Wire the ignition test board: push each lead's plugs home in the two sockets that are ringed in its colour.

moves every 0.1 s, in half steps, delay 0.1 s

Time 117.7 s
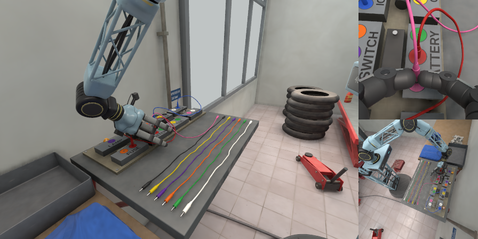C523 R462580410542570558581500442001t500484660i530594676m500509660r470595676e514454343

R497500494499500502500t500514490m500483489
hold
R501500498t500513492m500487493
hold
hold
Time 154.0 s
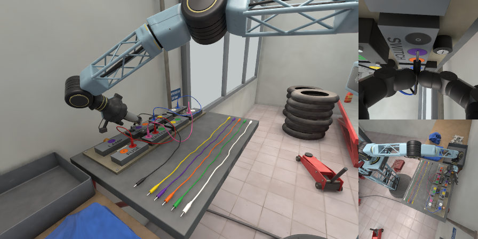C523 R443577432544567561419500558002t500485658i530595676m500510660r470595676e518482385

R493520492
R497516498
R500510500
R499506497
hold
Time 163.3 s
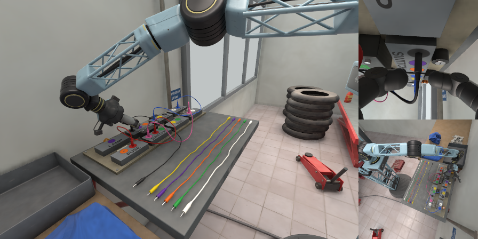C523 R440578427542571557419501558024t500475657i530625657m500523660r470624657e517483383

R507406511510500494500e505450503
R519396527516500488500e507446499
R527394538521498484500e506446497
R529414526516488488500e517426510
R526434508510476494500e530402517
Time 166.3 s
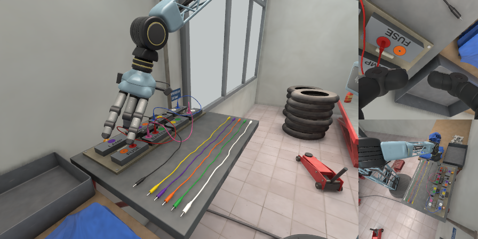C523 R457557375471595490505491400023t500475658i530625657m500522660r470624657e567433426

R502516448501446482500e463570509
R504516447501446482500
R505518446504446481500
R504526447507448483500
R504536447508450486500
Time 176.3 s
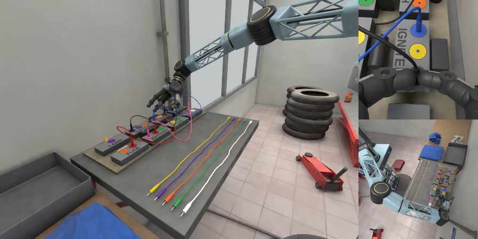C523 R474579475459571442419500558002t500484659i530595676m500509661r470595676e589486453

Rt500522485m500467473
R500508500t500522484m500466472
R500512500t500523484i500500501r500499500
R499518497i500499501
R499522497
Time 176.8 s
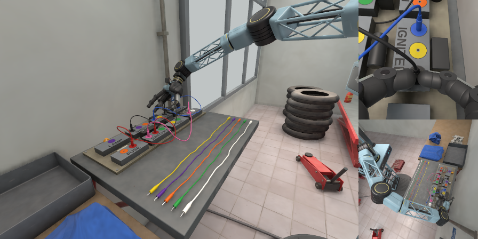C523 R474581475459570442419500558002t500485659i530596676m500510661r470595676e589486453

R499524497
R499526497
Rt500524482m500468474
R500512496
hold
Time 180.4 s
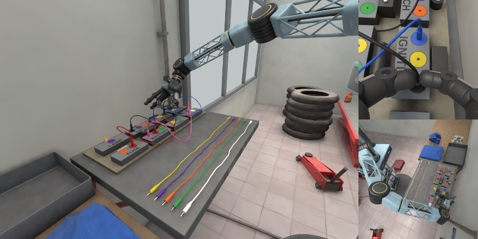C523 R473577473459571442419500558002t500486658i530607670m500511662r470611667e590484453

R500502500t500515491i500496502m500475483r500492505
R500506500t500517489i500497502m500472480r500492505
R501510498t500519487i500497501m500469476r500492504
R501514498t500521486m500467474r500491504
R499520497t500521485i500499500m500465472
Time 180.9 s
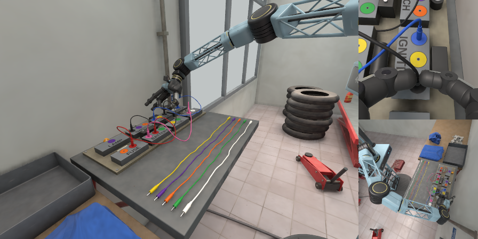C523 R473577473459571443419500558001t500486658i530600674m500511661r470600674e590484453

R501524498i500497501r500496502
R501528498i500496502
R502530501
R502532501
R501526498t500520487i500498501m500467476
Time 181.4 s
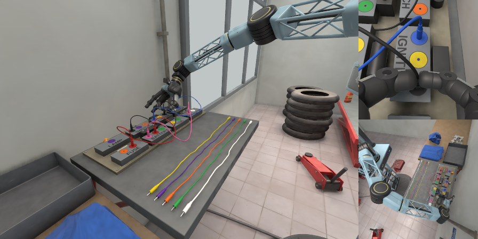C523 R472580472458570442419500558000t500487656i530596676m500509659r470595676e589486453

R503526499
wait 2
R504520500t500517489i500503498m500471480r500503499
R504514500t500506495i500514492m500486491r500514493
R504508500t500493501i500520489m500505500r500519489
R506502501t500489503i500522487m500513502r500521487
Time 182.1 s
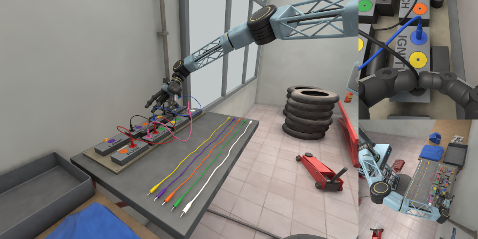C523 R472580472458571443419500558000t500487656i530598675m500509658r470598675e589485453

Rt500488503i500517488m500514502r500518487
Ri500508493m500513502r500512490
Rt500496500i500505496m500505500r500507494
R499496502502500501500t500499500i500504496m500500501
R501488503507500495500m500498500
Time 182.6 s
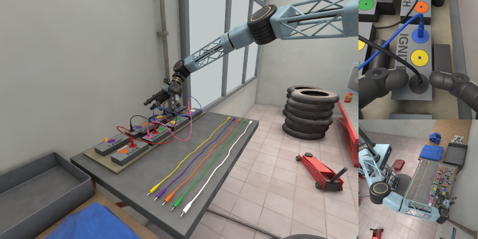C523 R473580472459571443419500558026t500475658i530621660m500525660r470623658e590485453

R504476505516500488500m500498500
R505464507526500483500
R507456511533500478500
R510448510537498475500
R516446509538494473500
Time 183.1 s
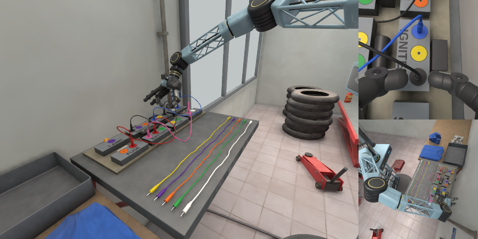C523 R474574474467583455419500559024t500475658i530624657m500523660r470625657e587469451

R532440504536480477500
R547438499533466482500e494404462
R560440492530454487500e513414473
R565448491526448491500
R563462490519444495500
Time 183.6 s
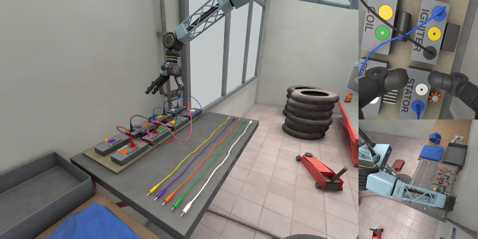C523 R484560475488597479409498540024t500475658i530625657m500522660r470625657e584443441

R560480491514442496500
R557494493507442499500
R554500494504442500500
R551504495503442502500
R551508492502440504500e545498514
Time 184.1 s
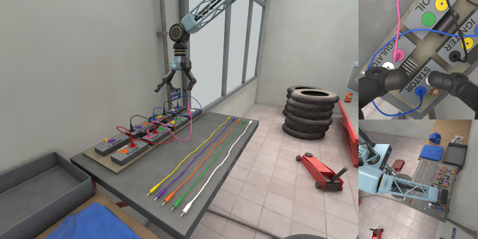C523 R499555474498599487401496491024t500475658i530625657m500522660r470625657e594432440

R551508492501442503500e547502518
R554508494501442503500e547500515
R551508495501442503500e545500514
R551508492501442503500e546502512
R551508495499442502500
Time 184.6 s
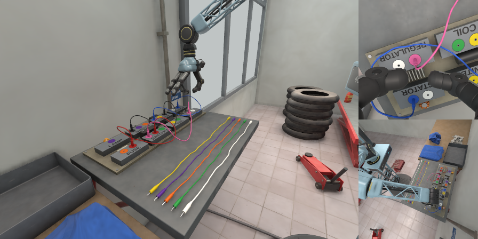C523 R513557472501599489419494441024t500475658i530625657m500522660r470625657e606431443

R551508495498442503500
R552508493498442503500
R552506493500442504500
R552506493499442502500e550508510
R550508494499442502500
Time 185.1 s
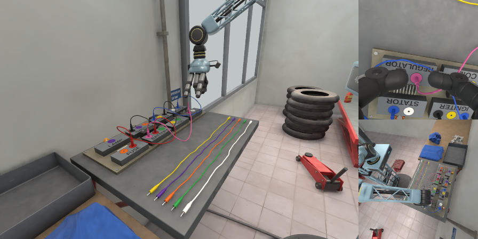C523 R526559470503599490460492409024t500475658i530625657m500522660r470625657e618431446

R551510495498444503500
R551508495498444503500
R552506493496442502500
R551508492497442501500e546514508
R551508495497442501500e546514508
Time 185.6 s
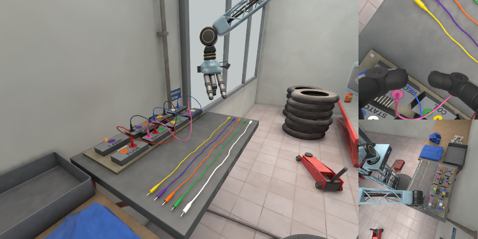C523 R539561469506599491511490401024t500475658i530625657m500522660r470625657e631433447

R550510494497442501500e544514507
R550516494497444501500e543514506
R550526494496446500500e540520507
R547546494496450500500e533532512
R544564495496456500500e528542516
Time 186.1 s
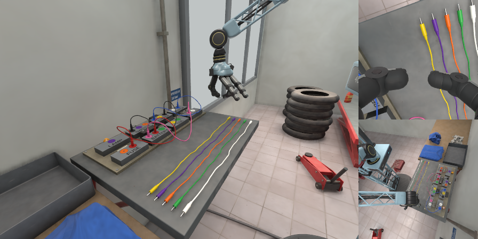C523 R553564467509599492558488419024t500475658i530625657m500522660r470625657e643437449

R537576496497464501500e520546518
R530576496497472501500e511546518
R520566497499480502500e506540515
R514550499500486500500e506530510
R510526499500492500500e502516505
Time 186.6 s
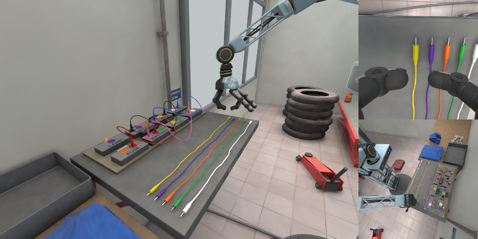C523 R561582466511599492580486441024t500475658i530625657m500522660r470625657e647449453

hold
hold
hold
hold
R500522500500502500500t500501500m500498500
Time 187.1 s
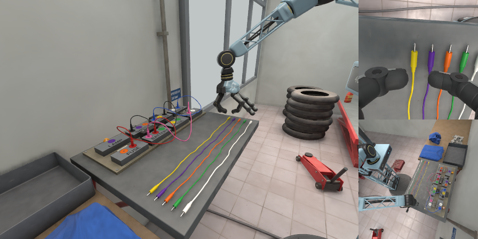C523 R563586466511599492582486444024t500475658i530625657m500522660r470625657e648451454

R500542500500504500500t500505500m500495500
R498546499m500495500
R500534500m500495500e498526508
R500516500t500504500m500495500e500516504
R500506500m500495500
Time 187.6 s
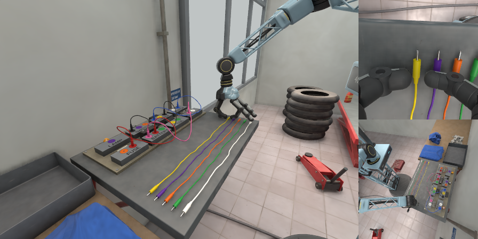C523 R563594466511599492581486443014t500480658i530625657m500517660r470625657e646456456

Rt500503500m500496501
Rt500504499m500495500
Rt500504499m500495500
Rt500505500m500495500
Rt500504500
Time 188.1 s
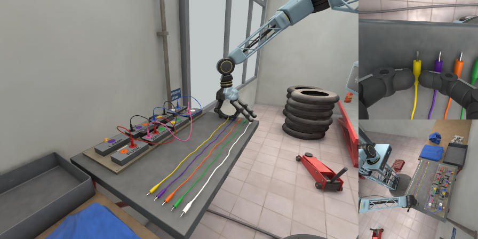C523 R563594466511599492581486443003t500484658i530625657m500510660r470625657e646456456

Rt500500499i500499501m500497498r500499501
R500498500t500502497i500495504m500494495r500495504
R500482500i500493506m500493495r500493506
R498460499t500505497i500493506m500491495r500492506
R490432497499502502500t500506497i500494505r500493506e512462486
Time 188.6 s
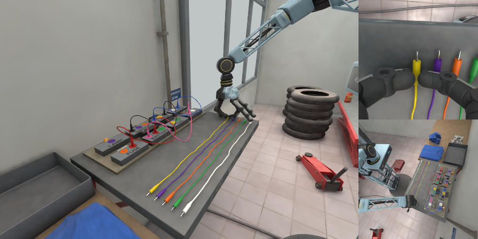C523 R562592466511599492581486443002t500484658i530620661m500509660r470620661e646455456

R480410495496506502500t500507497i500492506m500490495r500492506e514456483
R465398492493508505500i500493505r500493505e510454483
R451394489492510507500i500494504m500489494r500495503e504458484
R437400485490514510500t500508496i500495503m500488493r500496502e500470488
R425408483488520514500i500495503m500487492r500496503e498482492
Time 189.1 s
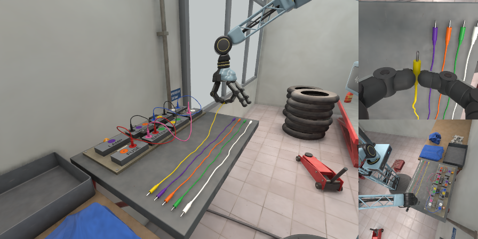C523 R554568464506599488578487438002t500484658i530610668m500509661r470610668e648444452

R409428478485526519500e495502502
R397446474483530522500t500509495i500496503m500485491r500496503
R391466473482532527500i500496502
R389480469483534530500t500510494i500496502m500484490r500498501
R385486467484536532500
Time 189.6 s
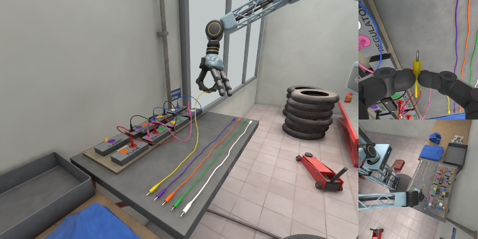C523 R529553458484596476562491422002t500484658i530604672m500509661r470605672e646444452

R384488466486538533500t500511494i500497502m500482489r500498501e492536514
R384488466487538534500t500511493i500496502m500482488r500497501
R385488467491538536500t500512493i500495502m500481488r500496502
R385490467493538537500i500496502m500480487r500496502
R389498465494538536500i500497502r500494503
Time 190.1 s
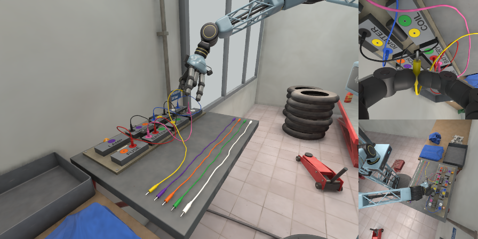C523 R499549450451584478536496407002t500484658i530598674m500509661r470601673e641449454

R407524470496534532500
R427552475499528527500
R457574483500520521500
R479580488499514513500
R496584495500508509500e415480480
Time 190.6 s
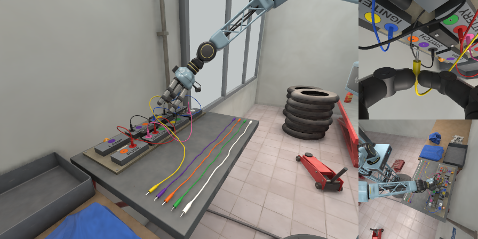C523 R479559444429570491512499401002t500484658i530596676m500509661r470596676e622441451

R501580498501506507500e415490480
R503568499e427496482
R502550501502504501500e445500487
R502528501
hold
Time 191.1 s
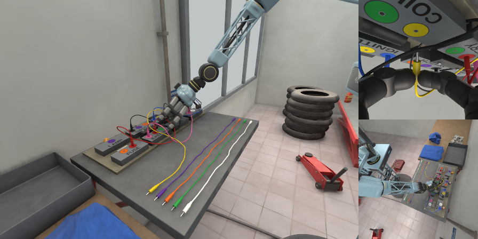C523 R479576444426567494508500400002t500484658i530596676m500509661r470596676e604441447

hold
hold
hold
R505512503
R513520505
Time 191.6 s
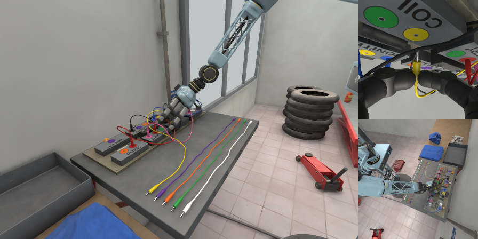C523 R479577444426567494508500400002t500484658i530596676m500509661r470596676e603440447

R511524504
R505518503
R502512501
R503506499
R503502499
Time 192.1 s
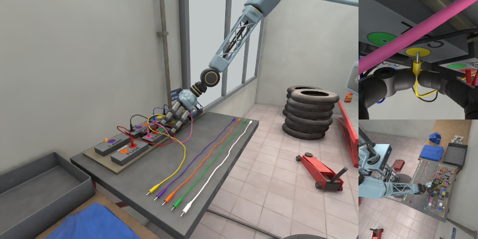C523 R481581445426567494508500400001t500484658i530596676m500509661r470596676e603444448

R503502499
R504502500
R506502501
R509500500t500513492i500499500r500498500
R512500502499500497500
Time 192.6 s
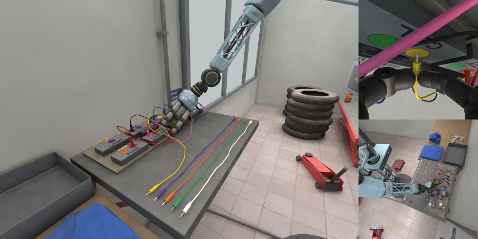C523 R482581445426567494508500400001t500484658i530596676m500509661r470596676e603443448

R515498502
R518498501500500496500
R520498502
R520498502500500496500
R518498501500500496500
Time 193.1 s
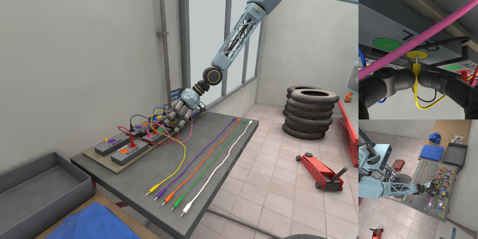C523 R485581445428569494508500400002t500484659i530595676m500509661r470594676e605442448

R513500501
R507502499501500498500
hold
hold
hold
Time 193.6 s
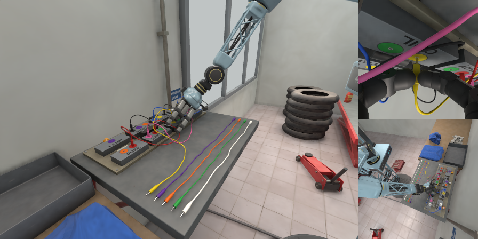C523 R488580446429570495508500400002t500484659i530595676m500509661r470594676e606440447

Rt500516490m500476483r500502500
R500504500t500522485i500501499m500468474
R500508500t500523484m500467473r500501500
R500512500i500499500
R500518500i500499500r500499500
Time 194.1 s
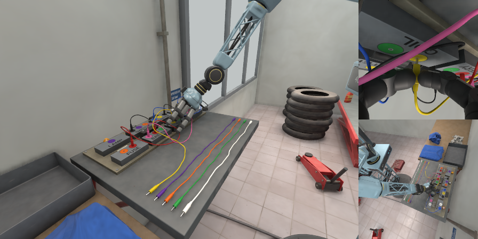C523 R488581446429570495508500400002t500485659i530596676m500509661r470596676e606440447

R500520500i500499501m500466472
R501524498
R498528499
hold
R498510499
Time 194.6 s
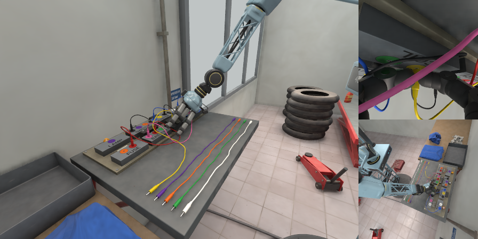C523 R488585446429570495508500400002t500485659i530595676m500510661r470595676e604442448

hold
hold
Rt500521485i500503499m500469475r500503499
R500504500t500512492i500514492m500483487r500513493
R500502500t500500498i500517491m500501497r500521488
Rt500496499i500526482m500508499r500526483
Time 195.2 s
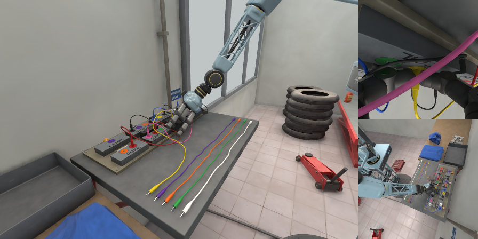C523 R488585446429570495508500400002t500485659i530601673m500509661r470601673e603442448

Rt500495499i500520486m500509499
R498496499t500494500i500513489m500509501
R496478500t500497500i500505495m500504501
R493462501t500499500m500500501
R490462501m500499500r500501499
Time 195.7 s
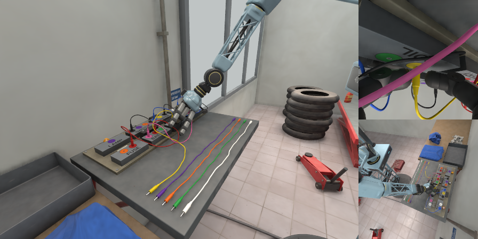C523 R487582446429570495508500400016t500480658i530624657m500519660r470624658e604441448

R488476500t500501500i500501500
R492490502
hold
hold
Rr500502498
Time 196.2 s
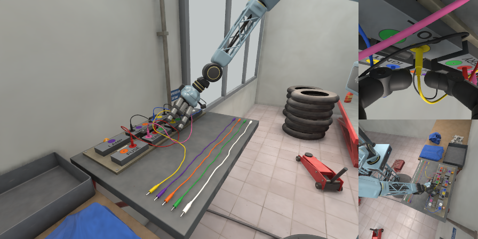C523 R485578446429570495508500400014t500480658i530625656m500518660r470623658e606439447

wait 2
Rt500503500m500497500r500502498
Rt500505500m500495500r500502498
hold
Rt500504500m500495500
Rt500504500m500495500
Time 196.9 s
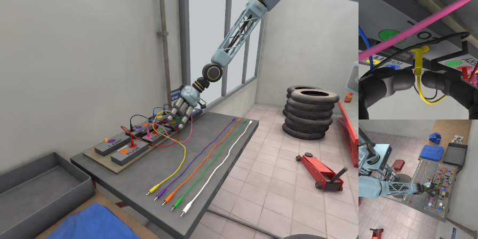C523 R485578446429570495508500400006t500484658i530625657m500513660r470622659e606439447

Rm500495500
Rt500504500m500495500
Rt500503498i500499501m500494497r500502498
Rt500509494i500496504m500484490r500499501
Rt500515490i500492507m500476483r500495504
